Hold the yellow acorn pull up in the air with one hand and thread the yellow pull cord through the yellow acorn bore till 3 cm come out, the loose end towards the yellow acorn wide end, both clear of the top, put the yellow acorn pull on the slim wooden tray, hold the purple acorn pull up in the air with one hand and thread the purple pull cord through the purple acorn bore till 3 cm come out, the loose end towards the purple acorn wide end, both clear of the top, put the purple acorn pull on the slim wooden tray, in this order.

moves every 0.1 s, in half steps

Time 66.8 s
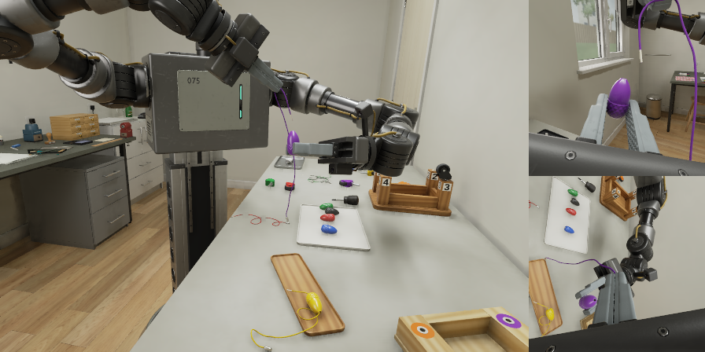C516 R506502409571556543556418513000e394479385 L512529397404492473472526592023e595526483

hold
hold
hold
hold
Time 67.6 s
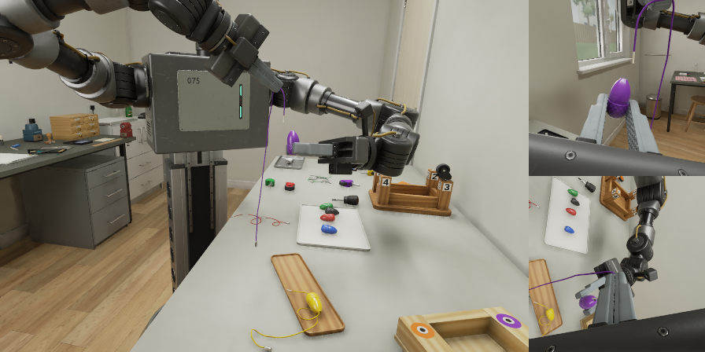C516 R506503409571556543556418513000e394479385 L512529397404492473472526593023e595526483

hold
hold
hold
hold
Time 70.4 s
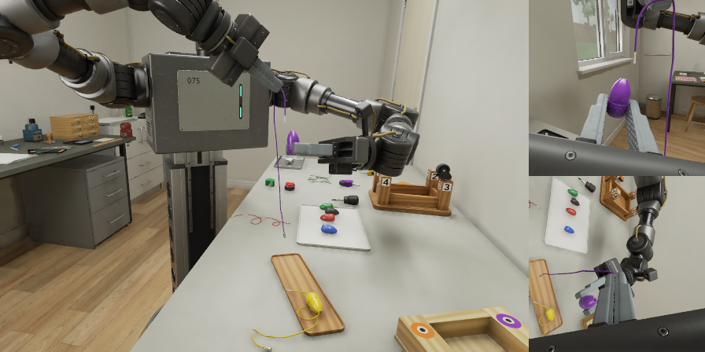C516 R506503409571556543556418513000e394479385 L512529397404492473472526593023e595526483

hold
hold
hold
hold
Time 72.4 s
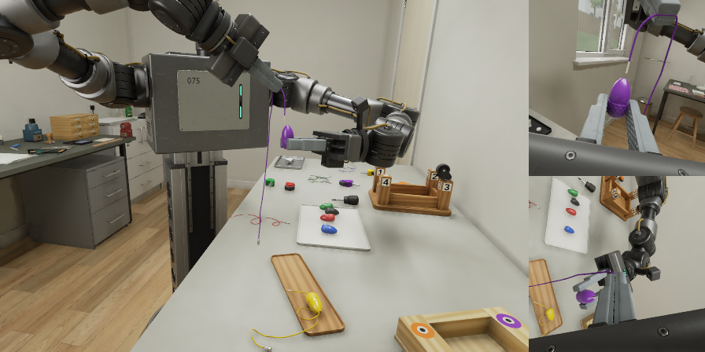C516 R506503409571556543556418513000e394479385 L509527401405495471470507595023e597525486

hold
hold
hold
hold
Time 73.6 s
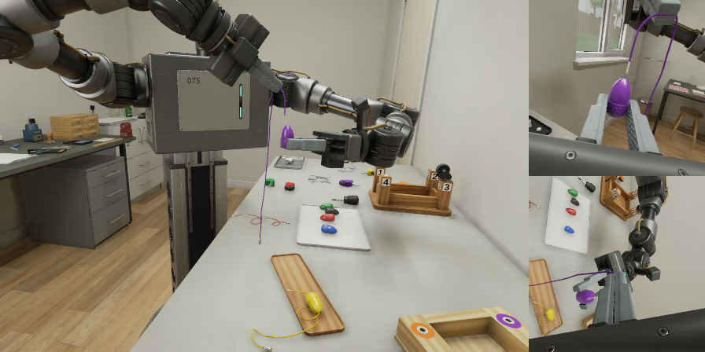C516 R506503409571556543556418513000e394479385 L509527401405495471470507595023e597525486

hold
hold
hold
hold
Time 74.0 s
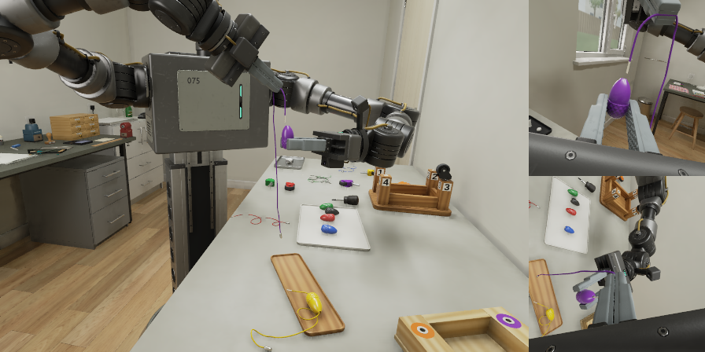C516 R506503409571556543556418513000e394479385 L509527401405495471470507595023e597525486

hold
hold
hold
hold
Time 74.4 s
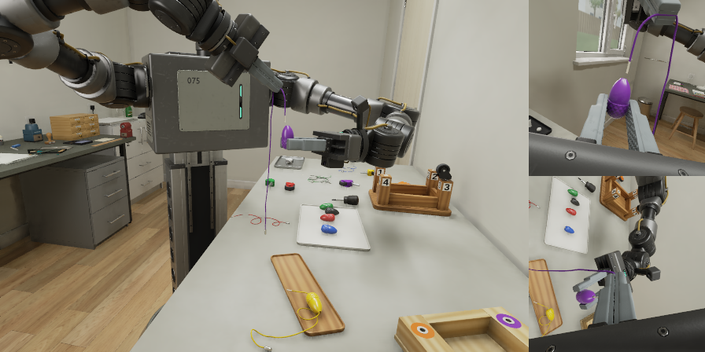C516 R506503409571556543556418513000e394479385 L509527401405495471470507595023e597525486

hold
hold
hold
hold
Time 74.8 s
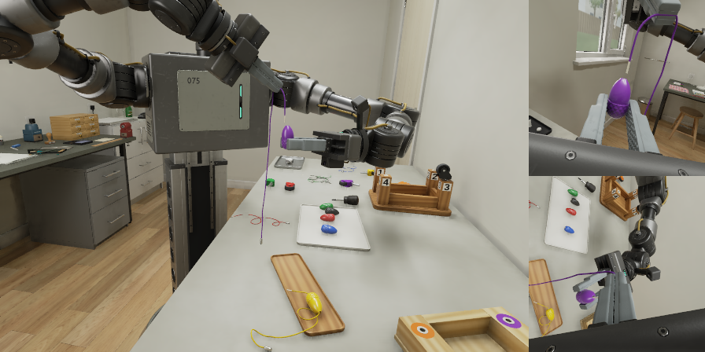C516 R506503409571556543556418513000e394479385 L509527401405495471470507595023e597525486

hold
hold
hold
hold
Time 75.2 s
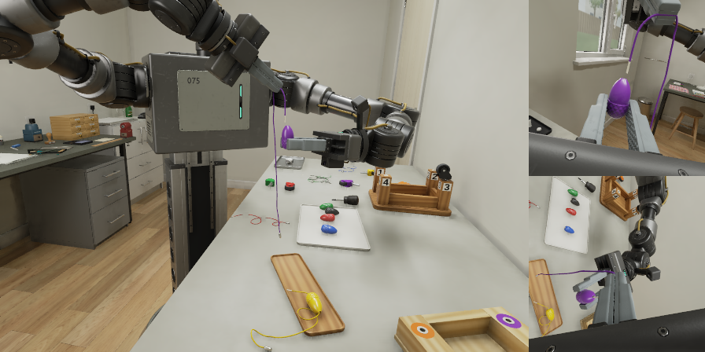C516 R506503409571556543556418513000e394479385 L509527401405495471470507595023e597525486

hold
hold
hold
hold
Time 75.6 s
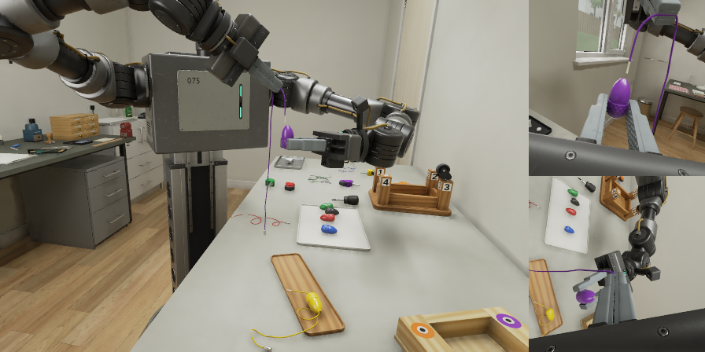C516 R506503409571556543556418513000e394479385 L509527401405495471470507595023e597525486

hold
hold
hold
hold
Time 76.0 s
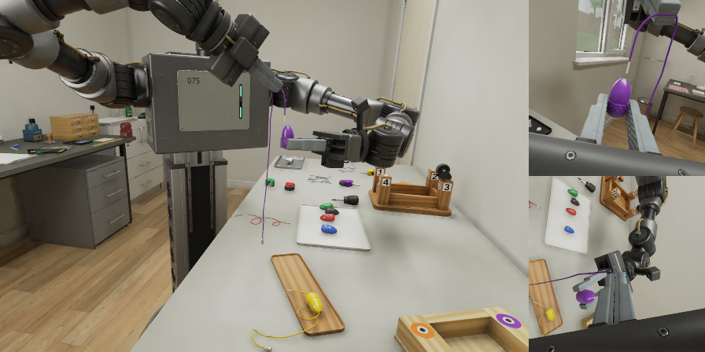C516 R506503409571556543556418513000e394479385 L509527401405495471470507595023e597525486

hold
hold
hold
hold
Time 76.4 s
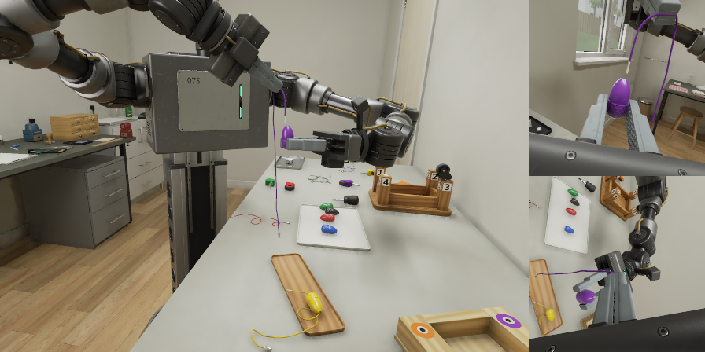C516 R506503409571556543556418513000e394479385 L509527401405495471470507595023e597525486

hold
hold
hold
hold
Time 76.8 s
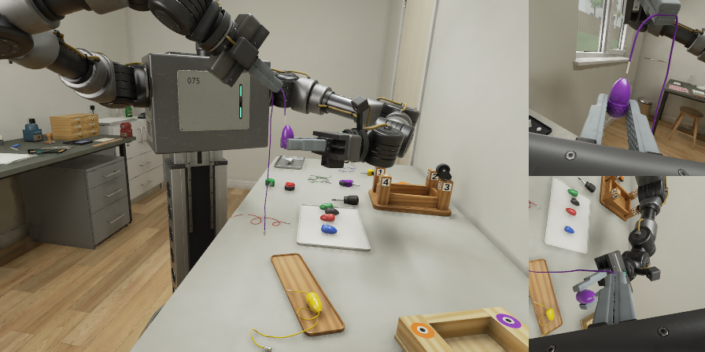C516 R506503409571556543556418513000e394479385 L509527401405495471470507595023e597525486

hold
L496498500
L494498500
L492496502
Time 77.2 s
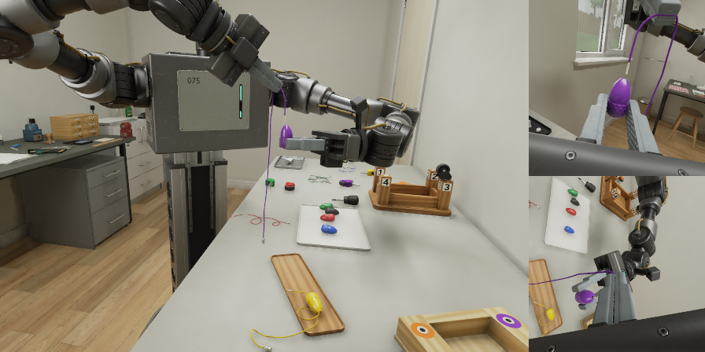C516 R506503409571556543556418513000e394479385 L509527401405495471470507595023e597525486

L494494502
L496490502
L498486502
L498484502
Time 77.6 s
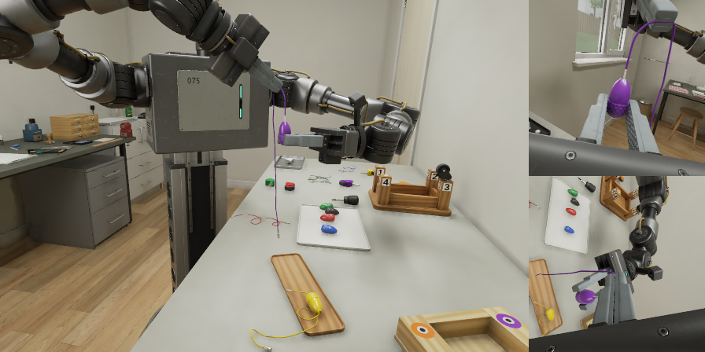C516 R506503409571556543556418513000e394479385 L508525401405495471470507595023e597524486

L500482500
L500478500
L500474502498500500500
L498472502494500498500
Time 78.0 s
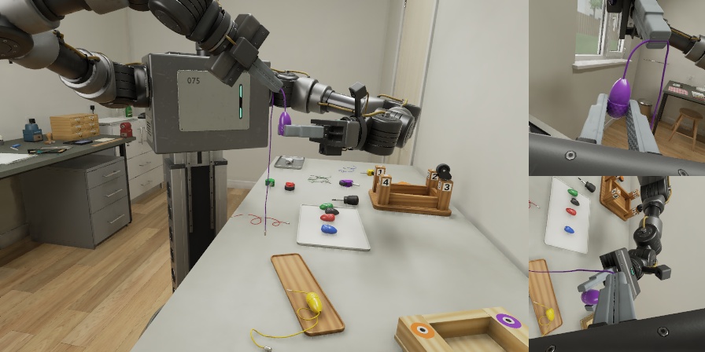C516 R506503409571556543556418513000e394479385 L508521401405495471470508595023e598523486

L500474500486500495500
L500476498475502491500
L500476498469502488500
L498476498467502488500
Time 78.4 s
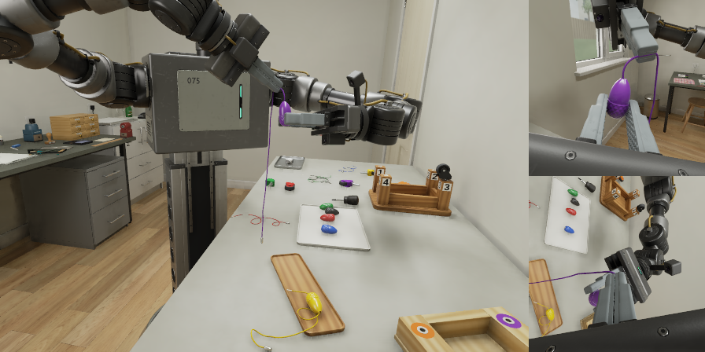C516 R506503409571556543556418513000e394479385 L508516401404496472472526592023e598519485

L498476500467502488500
L496478502467502488500
L496478504469502488500
L496482504475500491500
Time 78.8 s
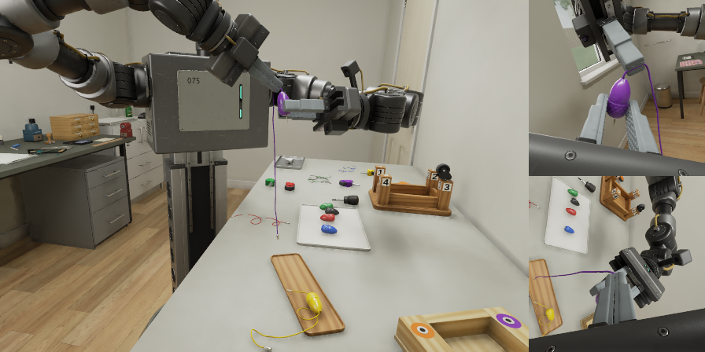C516 R506503409571556543556418513000e394479385 L507511401403498474477548585023e598514484

L498486502484500495500
L500492500490500497500
hold
hold
